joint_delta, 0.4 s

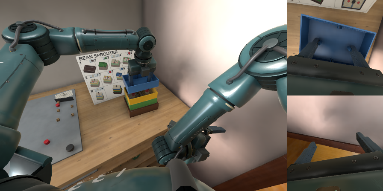R joints 108 -13 -139 118 -92 106 -101, 352 -170 93, 48 -82 -33, 38 -15 91, 110. L joints 105 29 -102 88 88 -87 95, 543 156 177, 20 16 -97, 60 -80 -1, 85. Torso joints 354. Base. Camera 110 22 489, 72 19 -67, 26 -97 0

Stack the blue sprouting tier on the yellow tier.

L496502499505496503503495 B500500500
